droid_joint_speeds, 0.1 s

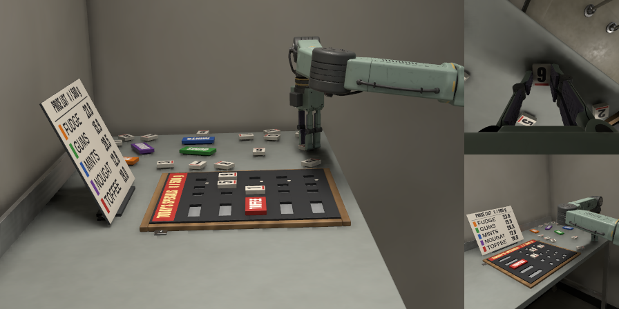R joints 2 97 89 93 83 91 57, 588 -406 28, 0 0 -100, -48 88 0, 31. Torso joints 619. Base. Camera 860 1618 485, -3 -97 -23, -100 4 -4

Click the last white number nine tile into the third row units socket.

[0.00, 0.05, -0.04, -0.01, -0.05, 0.04, 0.00, 0.81, 0.001, 0.000, 0.000, 0.00]
